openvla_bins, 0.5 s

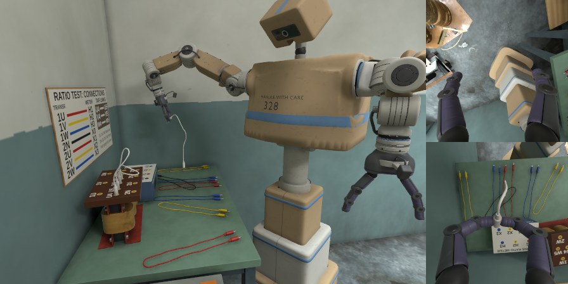R -232 -112 1267, 33 92 23, 5 22 -97, 6, tips 0 -11 129, 0 11 129. L 399 161 550, 3 97 24, -96 -4 28, 126, tips 0 75 146, 0 -74 147. Base. Camera 531, -3 -97 -23

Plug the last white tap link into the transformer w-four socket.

128 128 128 128 128 128 0 128 128 128 128 128 128 128 128 128 128 128 128 255 128 128 128 128 128 128 128 128 128
